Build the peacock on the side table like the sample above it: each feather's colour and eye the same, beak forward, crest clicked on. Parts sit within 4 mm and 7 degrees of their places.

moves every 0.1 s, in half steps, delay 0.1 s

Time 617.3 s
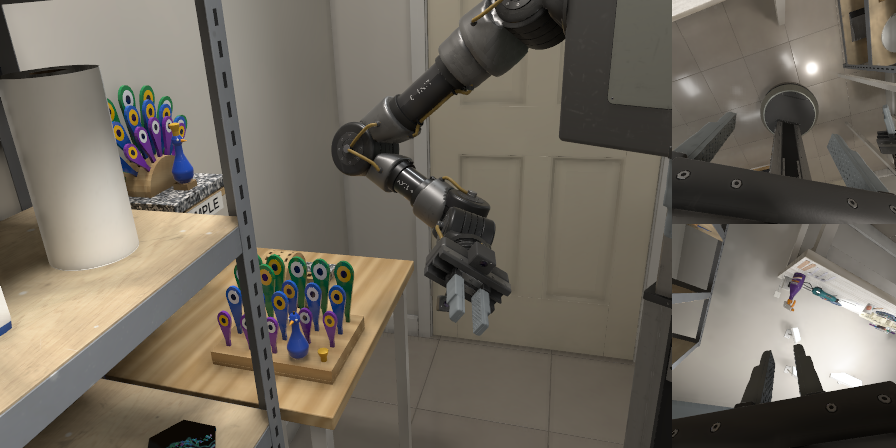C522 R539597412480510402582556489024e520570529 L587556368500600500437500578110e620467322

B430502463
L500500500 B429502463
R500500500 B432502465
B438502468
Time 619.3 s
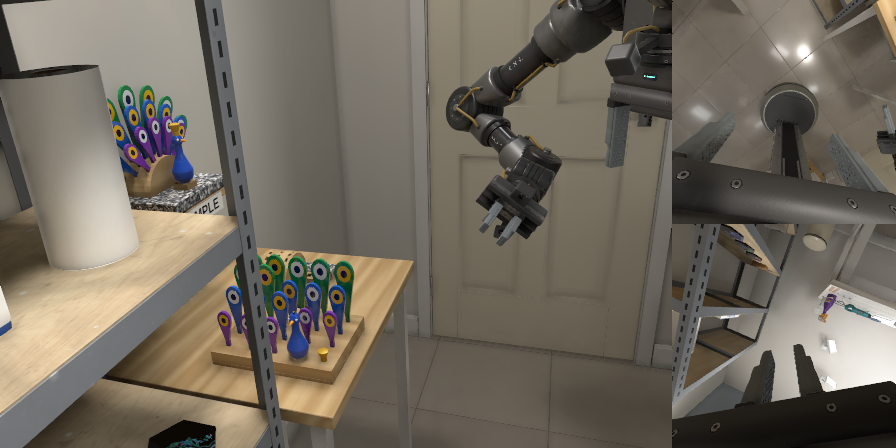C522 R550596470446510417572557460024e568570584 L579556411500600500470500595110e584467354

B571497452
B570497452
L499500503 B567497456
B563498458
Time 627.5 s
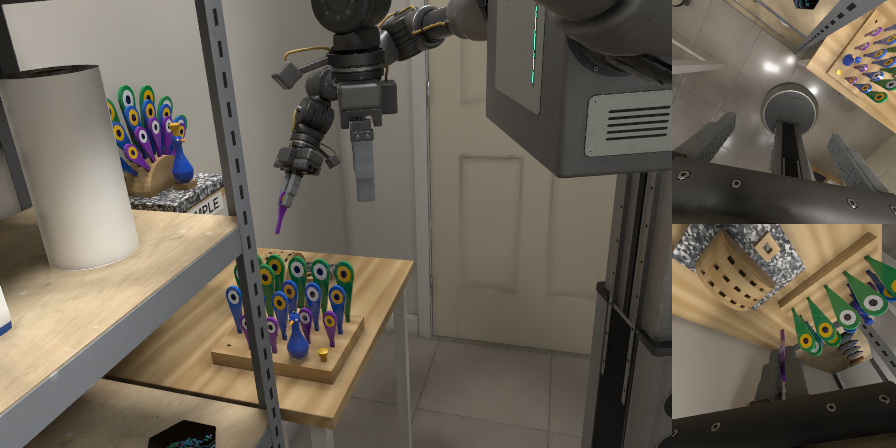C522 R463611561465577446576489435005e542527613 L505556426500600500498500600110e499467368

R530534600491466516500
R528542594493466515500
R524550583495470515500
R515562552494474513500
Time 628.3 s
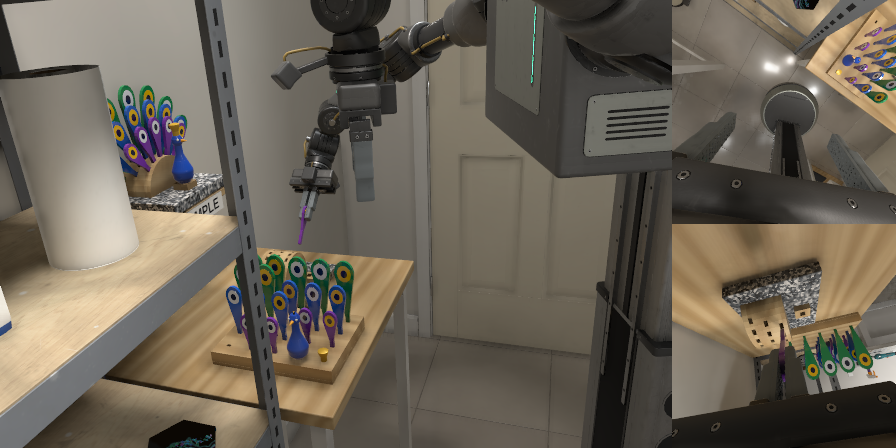C522 R469631582475566429594499467005e534540606 L505556426500600500498500600110e499467368

R500508494
hold
hold
hold
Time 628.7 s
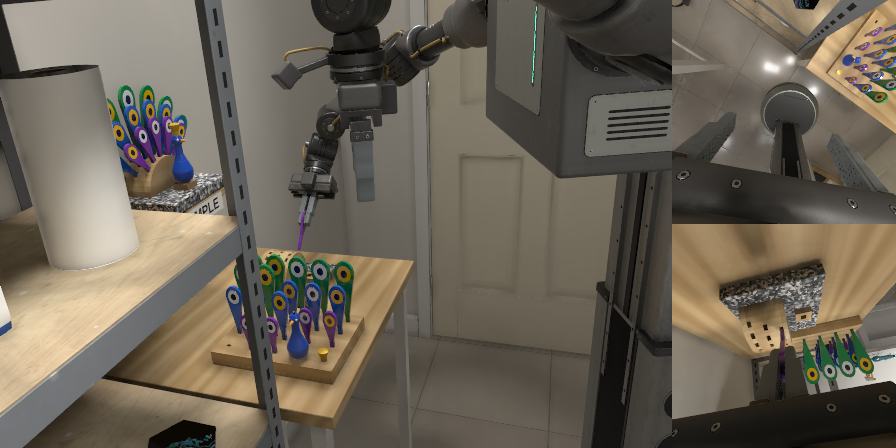C522 R469632581475566429594500467005e534540606 L505556426500600500498500600110e499467368

R499502496
R497504492
R497506491
R497506492
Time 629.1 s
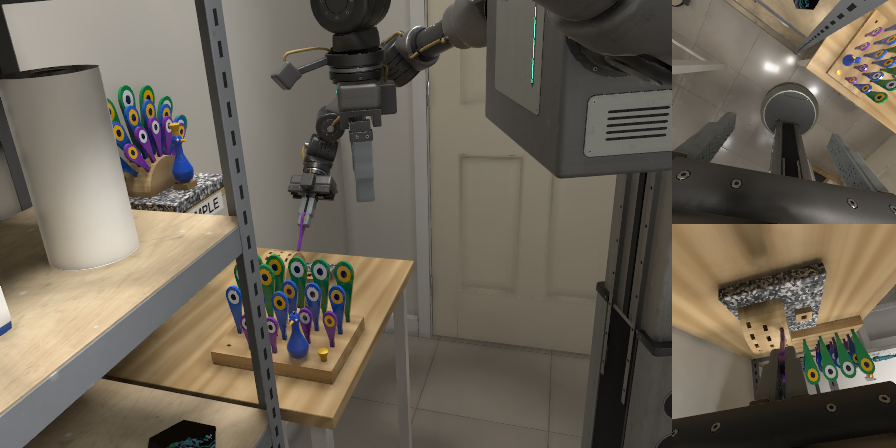C522 R469633580475566429594500467005e533541605 L505556426500600500498500600110e499467368

R497508492
R497508492
R498508490498500501500
R498510490
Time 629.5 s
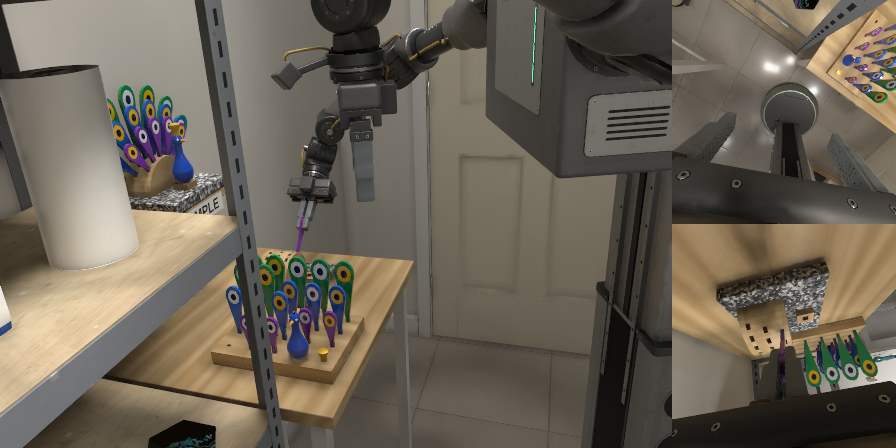C522 R468634579475566429594500467005e533542605 L505556426500600500498500600110e499467368

R499510492
R498510494
R497508492497500499500
R497510492
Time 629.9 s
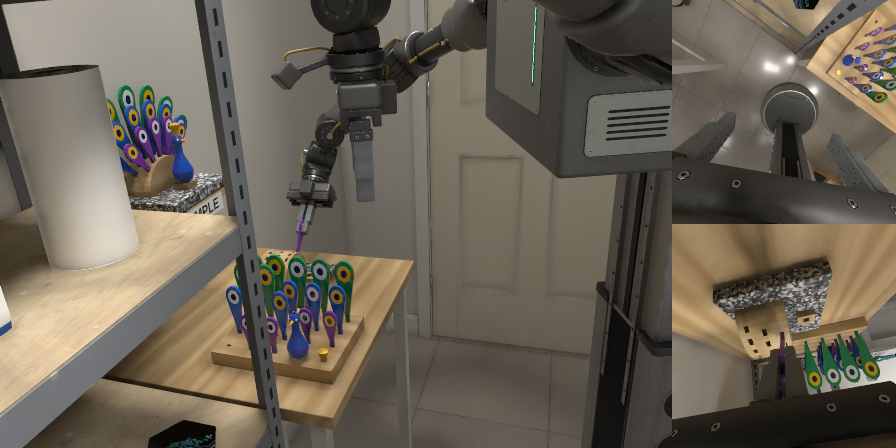C522 R468636577475565428594500467005e532545603 L505556426500600500498500600110e499467368

R497510492498500501500
R500508494
hold
hold
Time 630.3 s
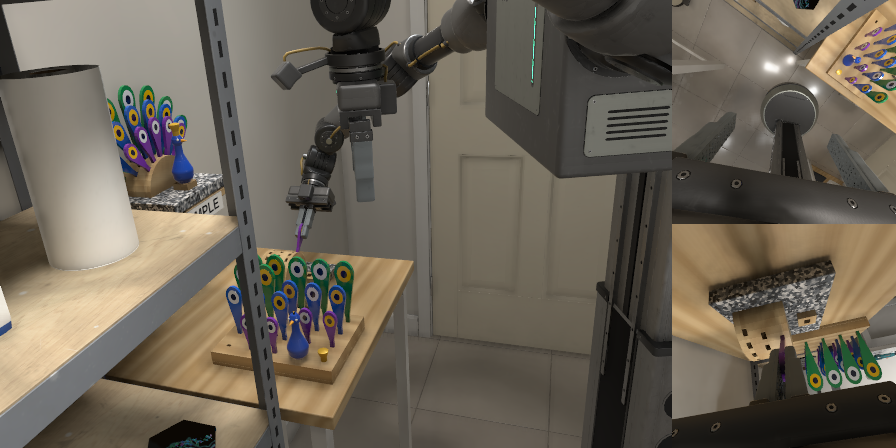C522 R467638576475564428594500467005e531546602 L505556426500600500498500600110e499467368

R500500500500500500510
R500500500500500500509
hold
hold
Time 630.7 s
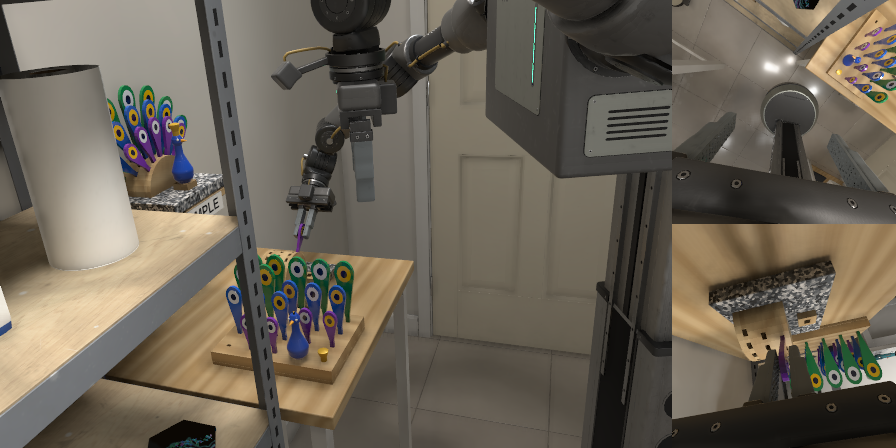C522 R467638576474564428594500467014e531546602 L505556426500600500498500600110e499467368

R500488500
R500462500
R501436497500496500500
R502418493503492501500e514432531
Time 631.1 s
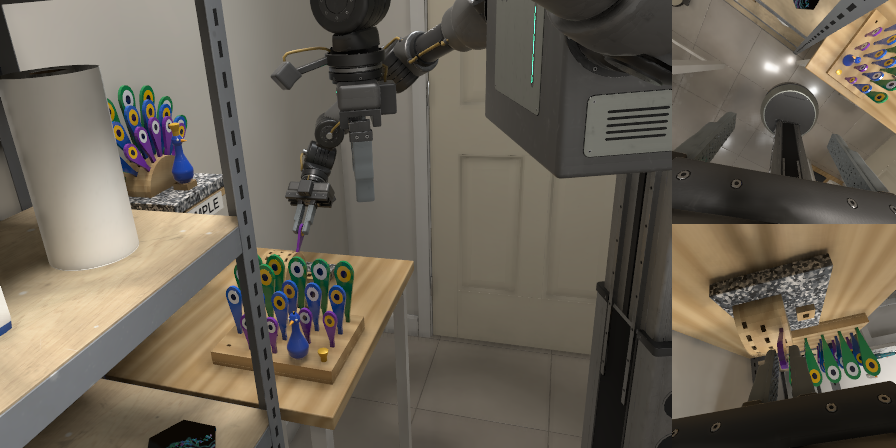C522 R467631576475564428595500467014e533541605 L505556426500600500498500600110e499467368

R502414478508484504510
R503418452514470508500
R503432427521458509500
R502448414523452511500
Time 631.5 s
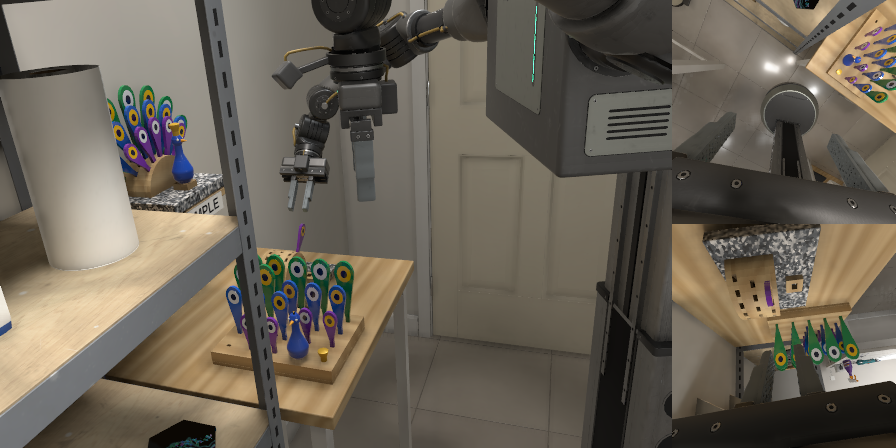C522 R468615567485570430599507486024e533527609 L505556426500600500498500600110e499467368

R501462406526446512500
R503474405526444512500
R501482404528442511500
R501490406528444513500
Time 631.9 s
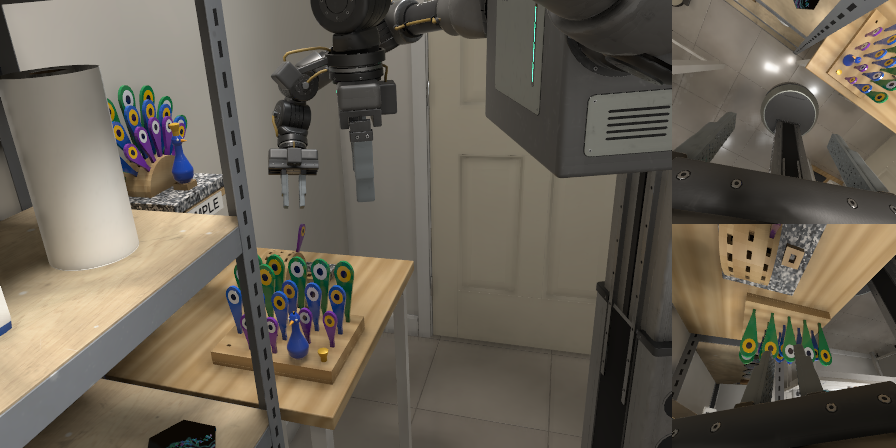C522 R468609548503582442596514526024e520520602 L505556426500600500498500600110e499467368

R500500408528444513500
R500508408526444514500e413474419
R498516409528444513500e413478404
R496522410528444513500e417486392
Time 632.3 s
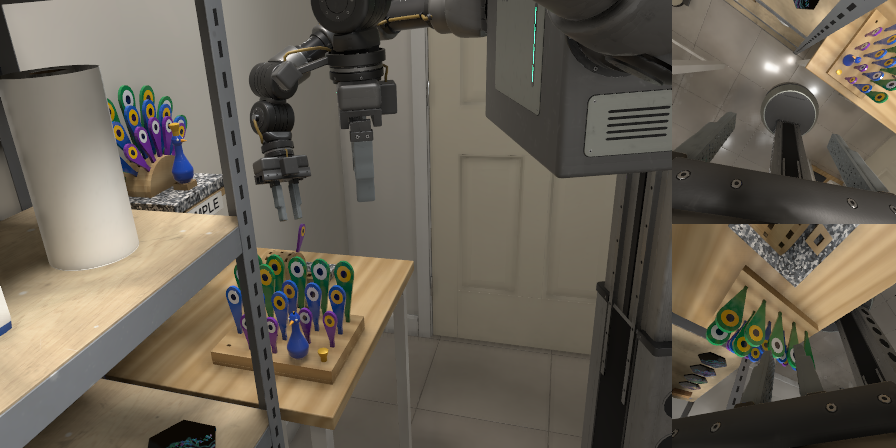C522 R467610530514592463576514563024e503516586 L505556426500600500498500600110e499467368

R496532408526446512500e421494380
R494540408526448512500e431504370
R494546415523454511500
R497550429519462510500
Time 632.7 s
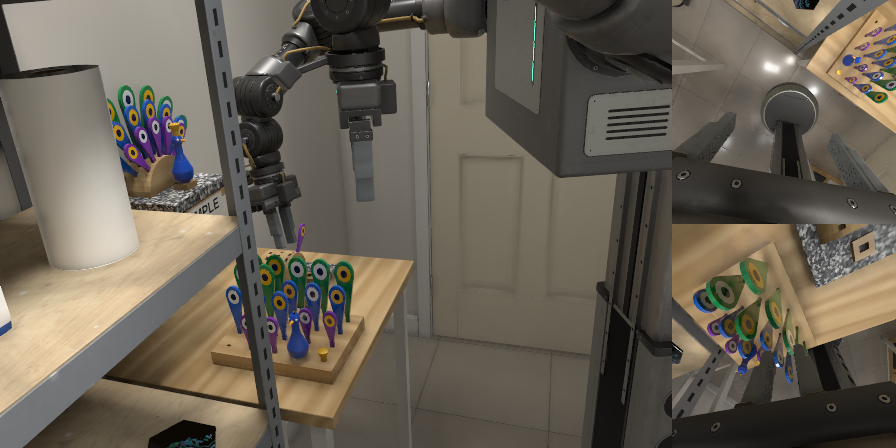C522 R466618511516598487547505588024e488516561 L505556426500600500498500600110e499467368

R498548449514472508500
R502542471508484505500
R502530489503492503500
hold
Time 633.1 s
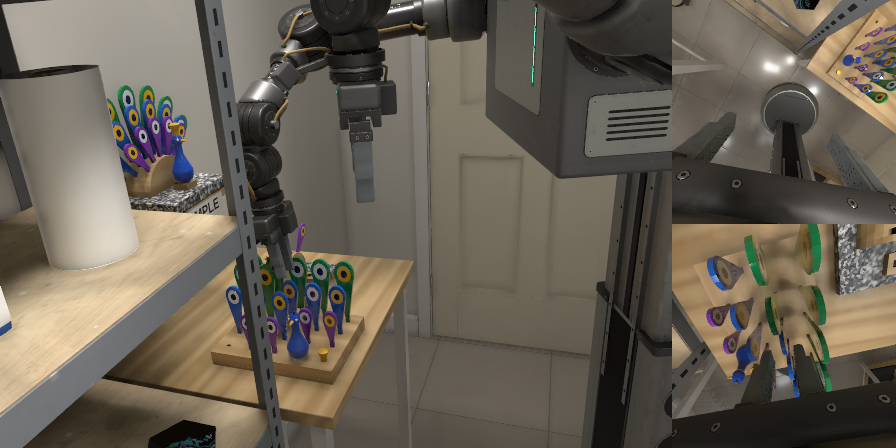C522 R466627504514599495534500594024e485521548 L505556426500600500498500600110e499467368

hold
R500500500
hold
R500506500
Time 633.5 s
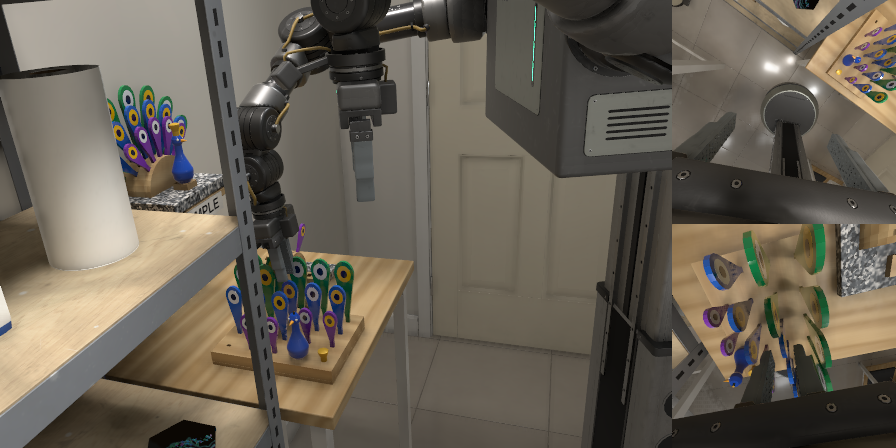C522 R466627504513599495533500594024e485522548 L505556426500600500498500600110e499467368

R500520500
R502534499
R504542499
R506538498
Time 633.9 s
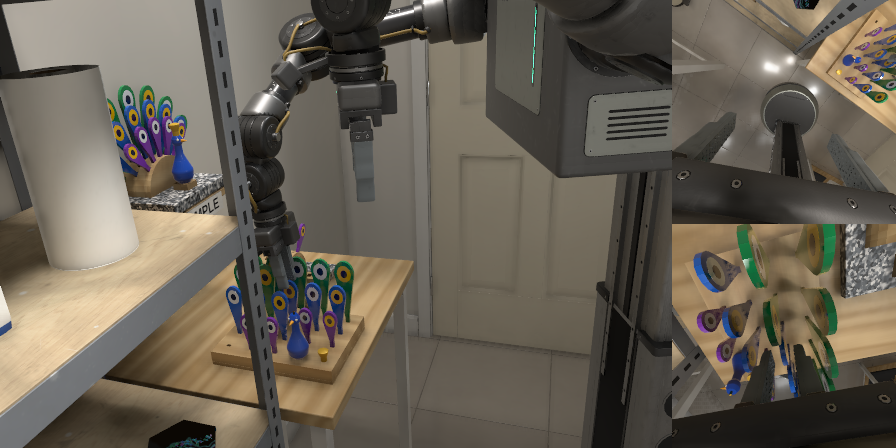C522 R466633504513599495533500594024e485526547 L505556426500600500498500600110e499467368

R506530498
R504518499
hold
R500502500
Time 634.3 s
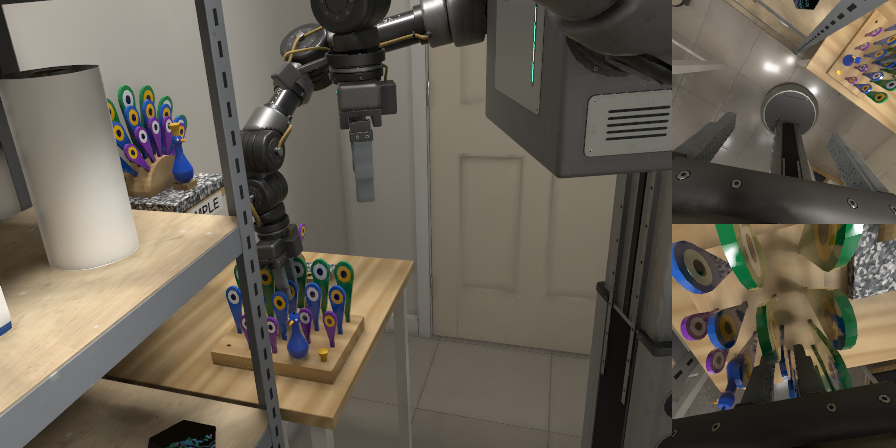C522 R467638503513599495533500594024e485530546 L505556426500600500498500600110e499467368

R500500500500502500476
hold
hold
hold
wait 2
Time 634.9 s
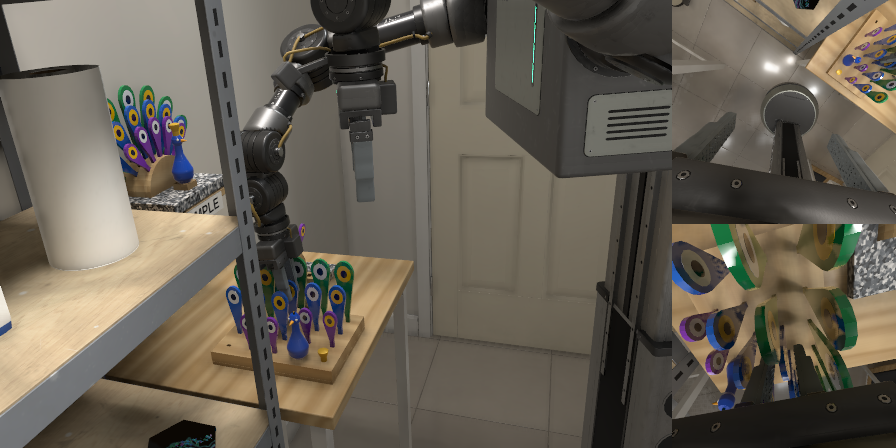C522 R467638503513599495534500594024e485530546 L505556426500600500498500600110e499467368

hold
hold
hold
hold
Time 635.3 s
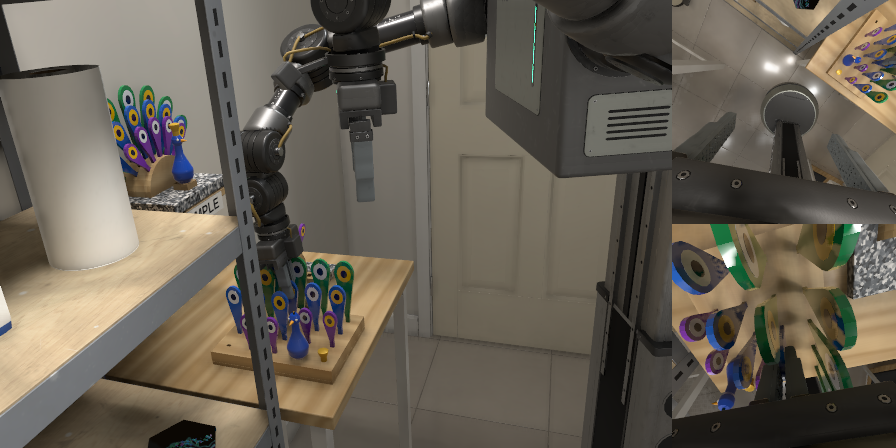C522 R467638503513599495534500594005e485530546 L505556426500600500498500600110e499467368

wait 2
R500472500
R500442500
R500412500503510501500e495434521
R501398502504524500500e499426526
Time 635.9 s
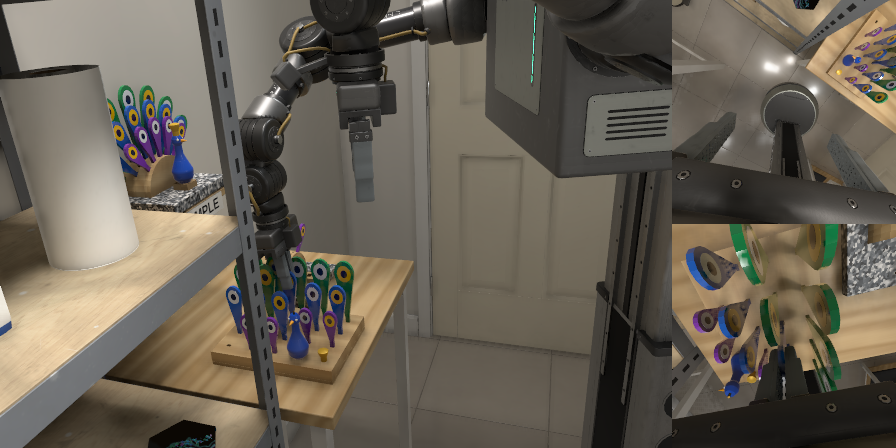C522 R467628503512599495537500593005e485522549 L505556426500600500498500600110e499467368

R500390506504538500500
R499390515505546502500
R497394531505554502500
R493400545507558502500
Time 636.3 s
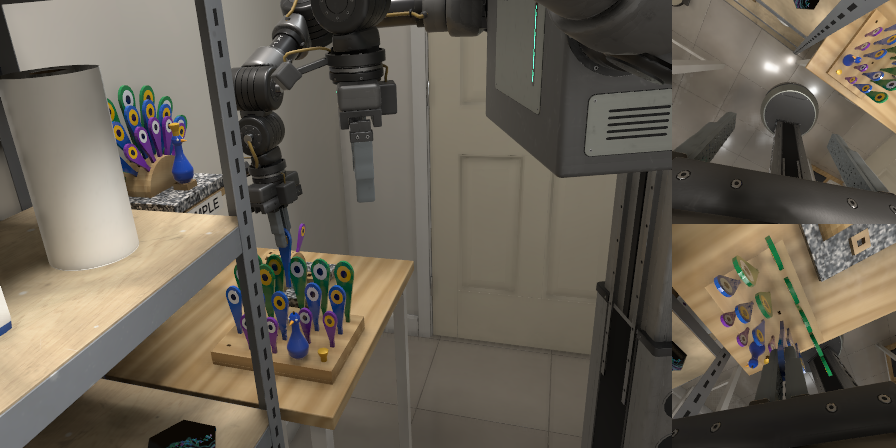C522 R467605507509600495563498577005e487508558 L505556426500600500498500600110e499467368

R489414564507564502500
R486430578507566502500e530446557
R483454592508566504500e533446554
R477470598508564504500
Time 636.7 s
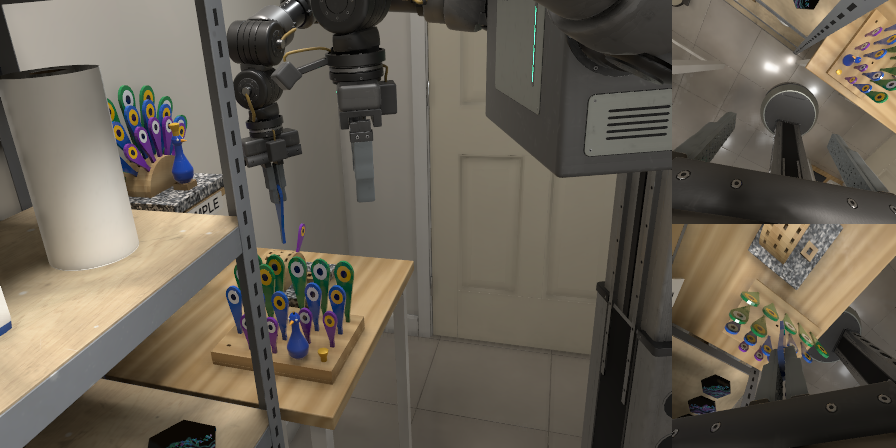C522 R464590522505600497591497541005e493497570 L505556426500600500498500600110e499467368

R472486604508564504500
R467498606508564504500
R461518596507558502500
R460536581507552502500
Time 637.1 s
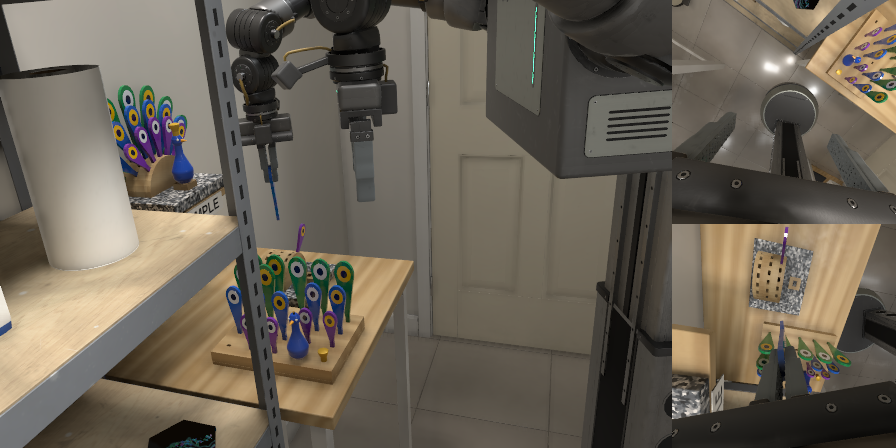C522 R458590543503600500600497497005e499498579 L505556426500600500498500600110e499467368

R467566561508546504500
R477590541508540504500e490554497
R488596526505528502500e488560492
R496586518501514502500e495560498
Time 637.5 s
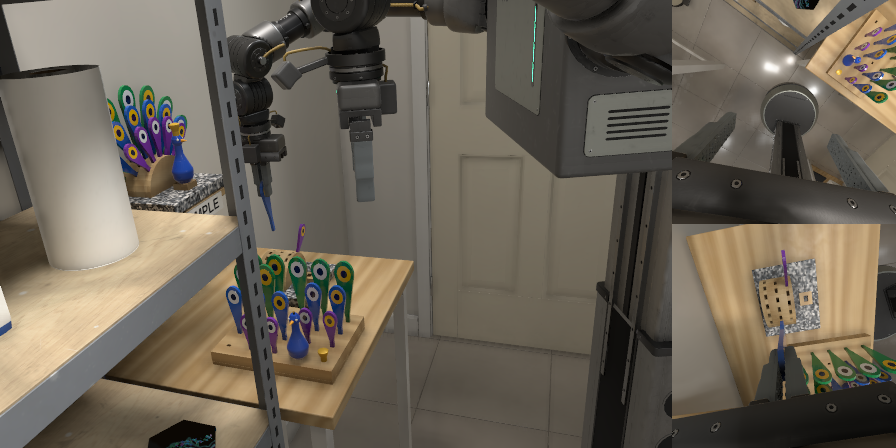C522 R452606553502600504595499468005e497508578 L505556426500600500498500600110e499466368

R502570512501504502500
R503550509
R503526503
hold
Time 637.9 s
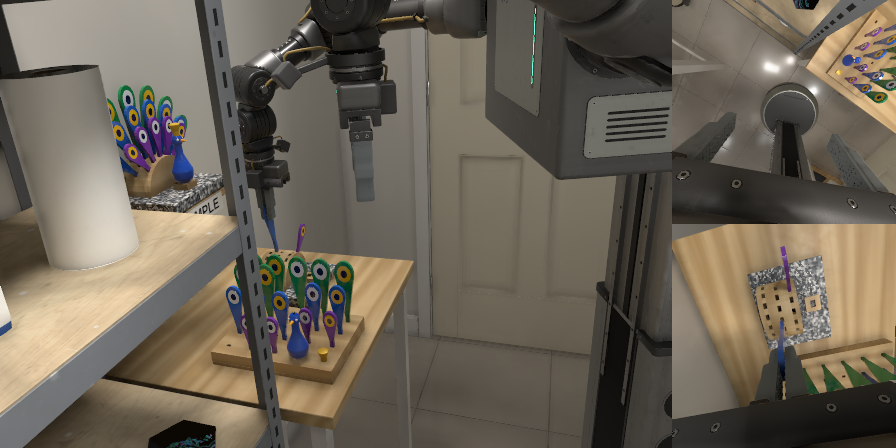C522 R453617555502600504594500467005e497516578 L505556426500600500498500600110e499467368

hold
hold
R500500500
R501504502
R503508501
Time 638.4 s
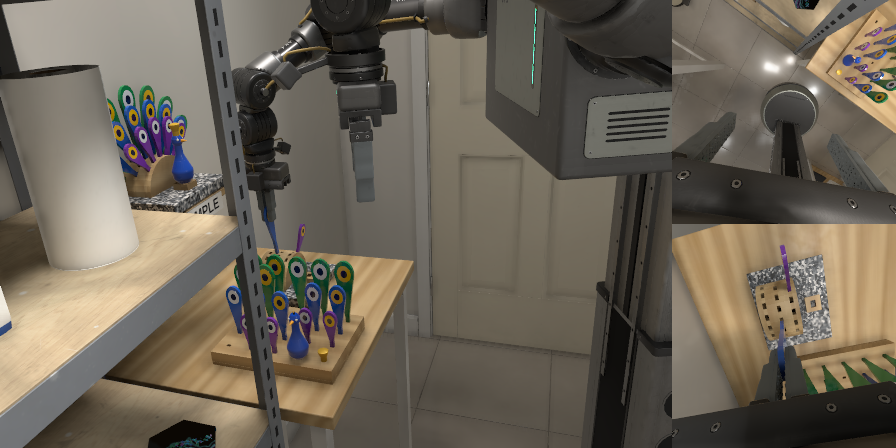C522 R453617555501600504594500467005e497516578 L505556426500600500498500600110e499467368

R503510501
R501510502
R501512502
R503512501
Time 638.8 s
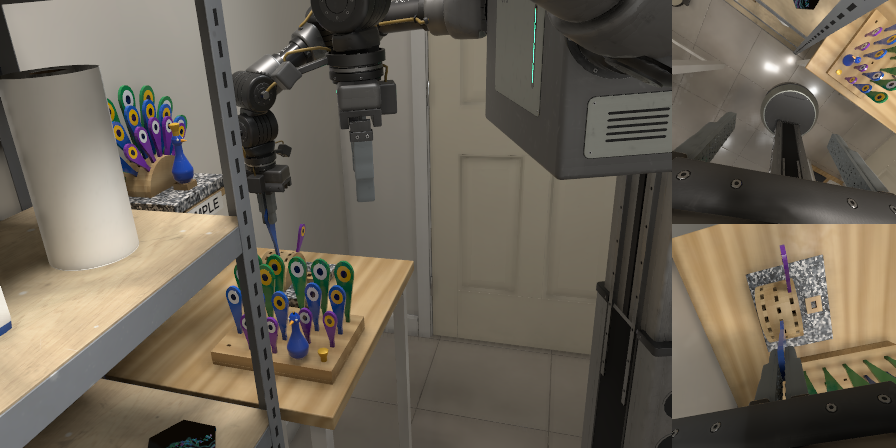C522 R453619555501600504594500467005e497518578 L505556426500600500498500600110e499467368

R500512500
R500510500
R500510500
R500512500500500500500
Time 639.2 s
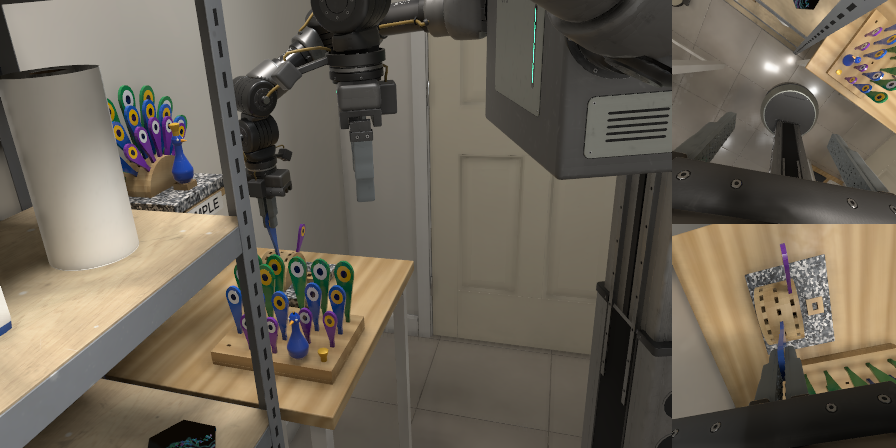C522 R453621556502600505594500467005e497519578 L505556426500600500498500600110e499467368

R500512500502500499500
R500512500
R500512500
R500508500500500500500
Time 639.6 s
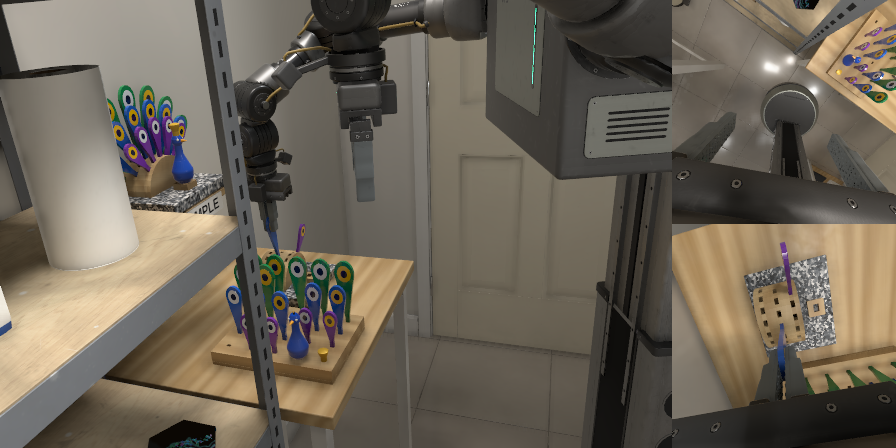C522 R453624556502600506594500467005e496521576 L505556426500600500498500600110e499467368

hold
hold
R500500500500500500510
R500500500500500500509
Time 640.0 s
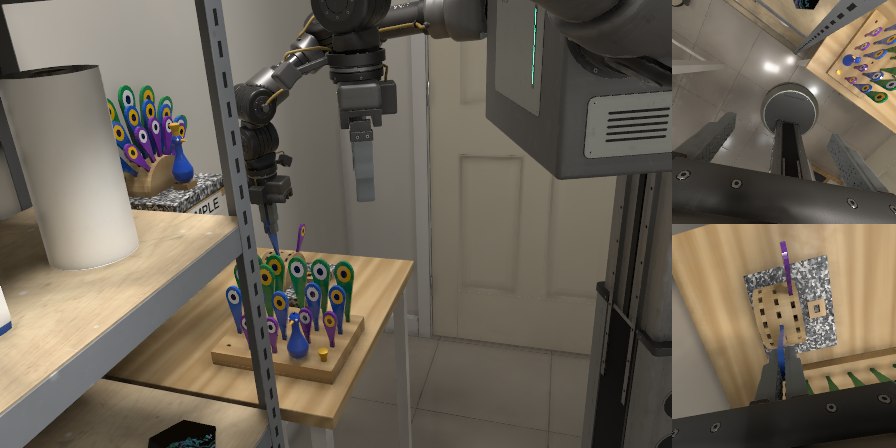C522 R453625556502600506594500467005e496521576 L505556426500600500498500600110e499467368

hold
hold
R500498500
R500476500
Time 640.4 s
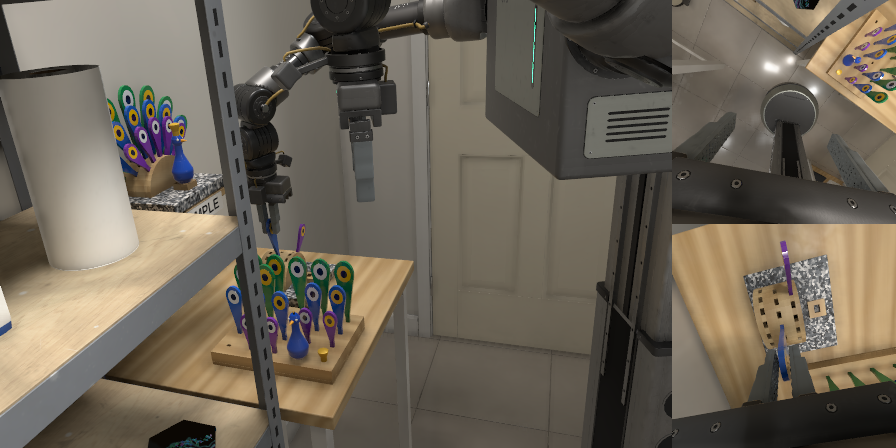C522 R453625556502600506594500467014e496521576 L505556426500600500498500600110e499467368

R500448500
R499416498500498500500
R502396495500494500510e509432518
R507392478498478501500e508426510
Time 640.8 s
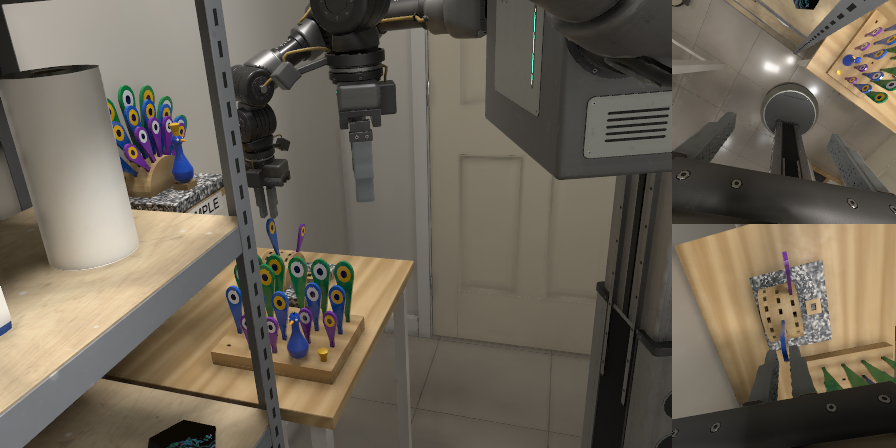C522 R453609556502600506595500469014e498511579 L505556426500600500498500600110e499467368

R511398460497462499500e504428500
R516426432499448496500
R517456408499440496500
R519494397499436496500
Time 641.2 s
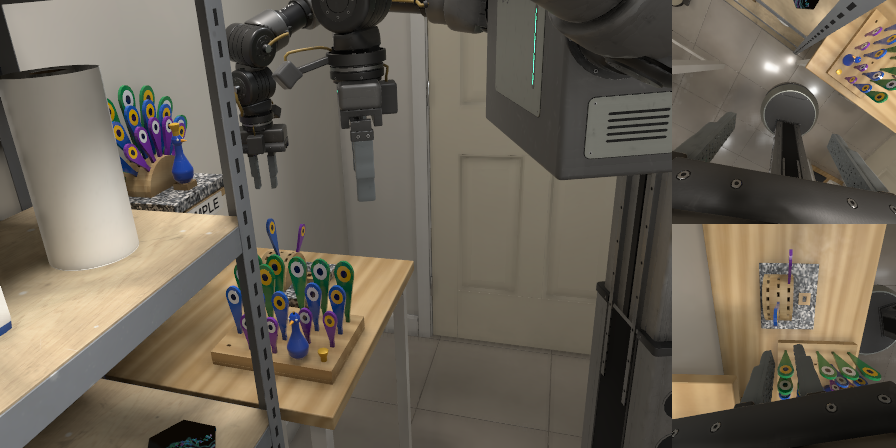C522 R456594543501600505600499502024e496500576 L505556426500600500498500600110e499467368

R518518393497432499500
R518538399497432499500
R517548406495432498500e469520439
R515556409495432498500
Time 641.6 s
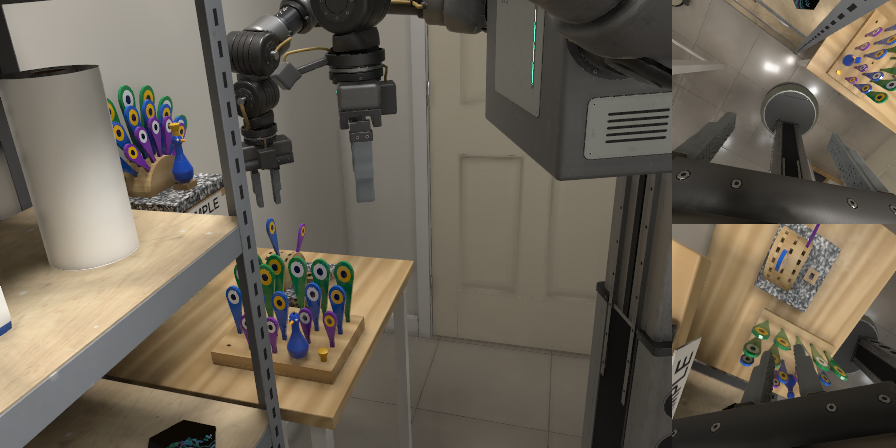C522 R459600522500600504587498549024e490503564 L505556426500600500498500600110e499467368

R514560412497434499500
R514568412497436499500
R512572412496438500500
R511572421497446499500
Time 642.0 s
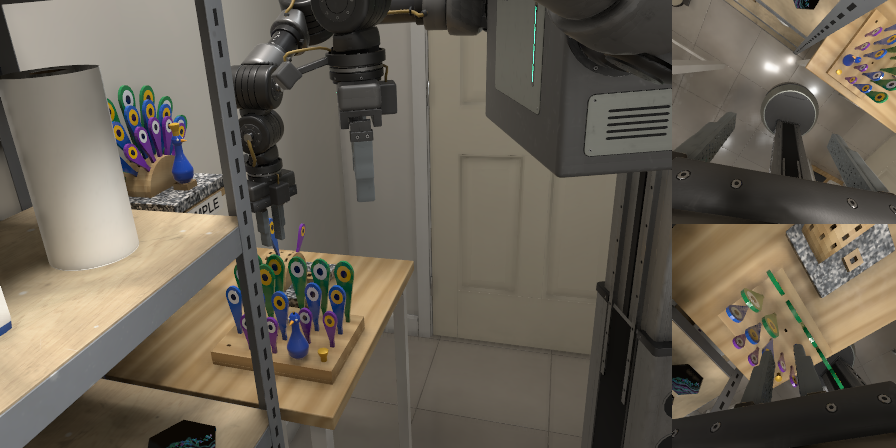C522 R462614504500600501556499583024e484511549 L505556426500600500498500600110e499467368

R509568433498456501500
R506556453498470501500
R504542475498482501500
R501524491
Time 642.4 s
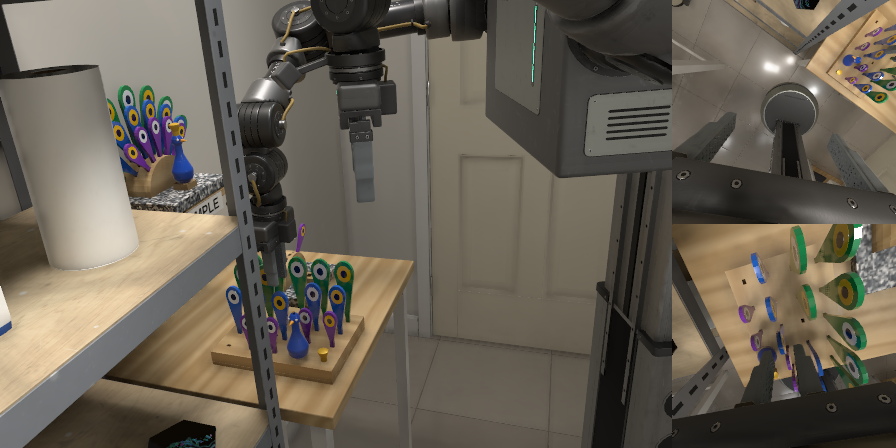C522 R463626493500600501535499594024e483520538 L505556426500600500498500600110e499467368

R501510497
hold
hold
R498518501
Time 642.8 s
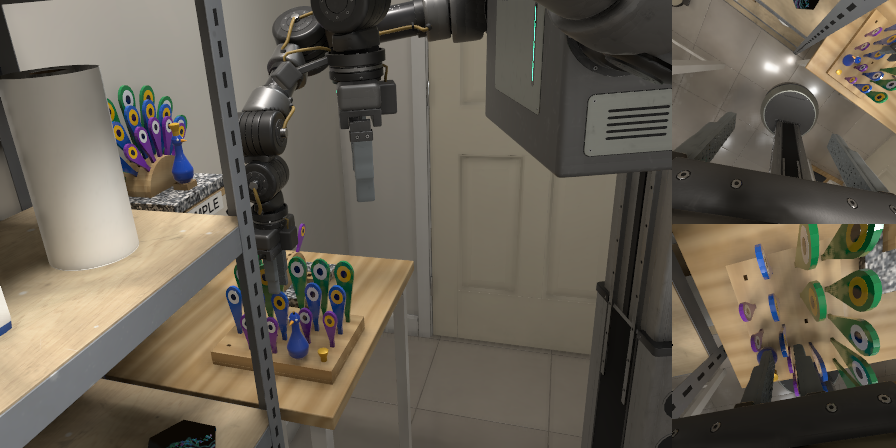C522 R463627493500600500534500594024e483521538 L505556426500600500498500600110e499467368

R496536501
R499550503e503530486
R498550501
R500542500
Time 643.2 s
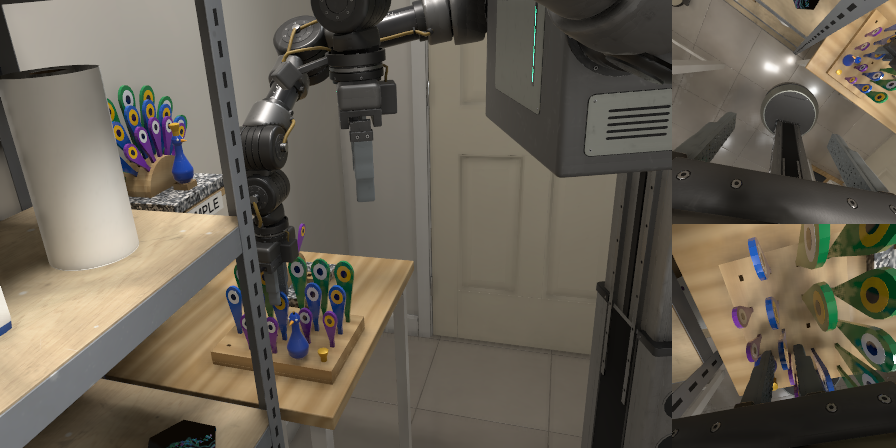C522 R463636493500600500534500594024e483527535 L505556426500600500498500600110e499466368

R500530500e506532498
R500514500
hold
hold
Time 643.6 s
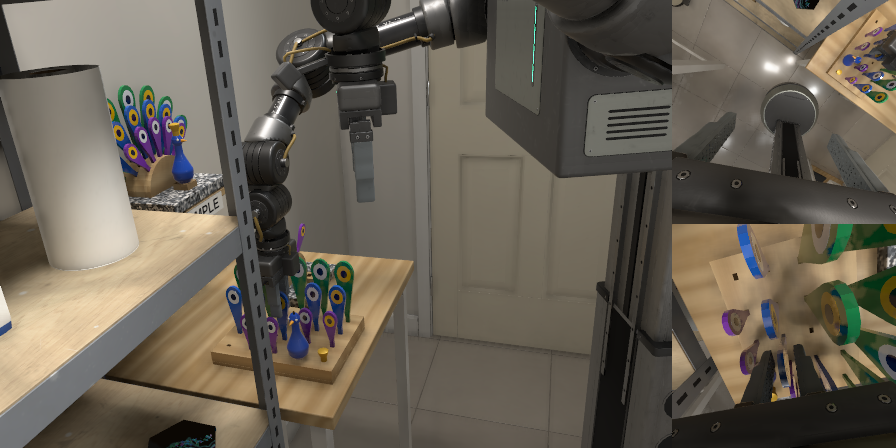C522 R463640493500600500534500594024e484531535 L505556426500600500498500600110e499467368

R500500500500500500476
hold
hold
hold
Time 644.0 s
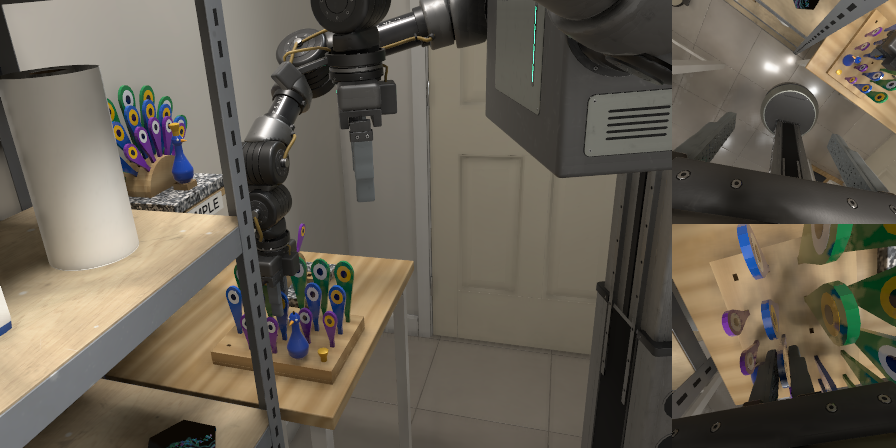C522 R463640493500600500534500594006e484531535 L505556426500600500498500600110e499467368

hold
hold
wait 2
R500472500
R501442502500502500500
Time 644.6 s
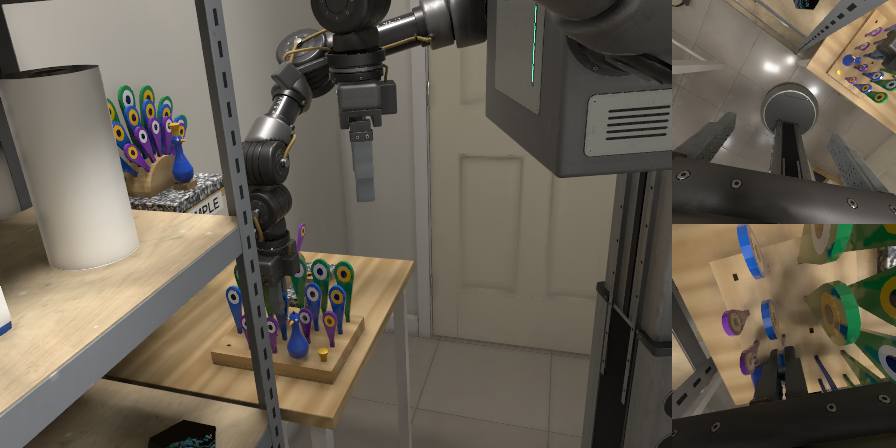C522 R463639493500600500534500594005e484530535 L505556426500600500498500600110e499467368

R500412506497510499500
R503400514497522497500
R505394530497534497500
R507398547495542498500e510432573 Le500502500
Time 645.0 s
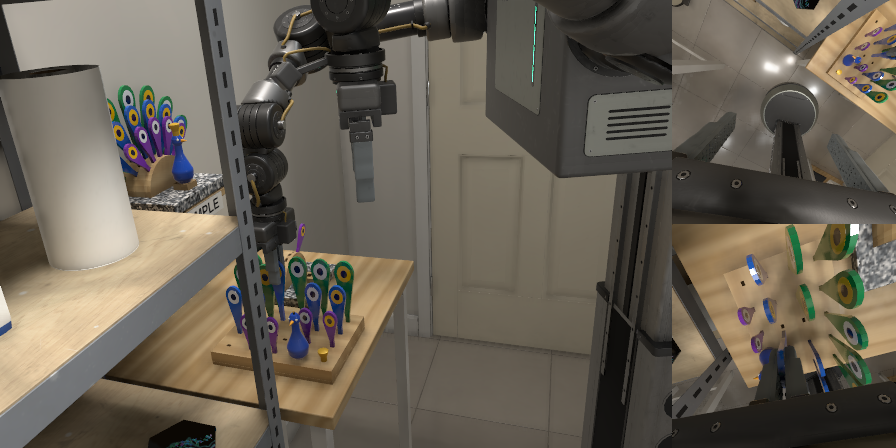C522 R463619496500600498547501588005e484517545 L505556426500600500498500600110e499467368

R508410563494546496500
R509422576493550494500
R507434589494554496500
R506448598494556496500
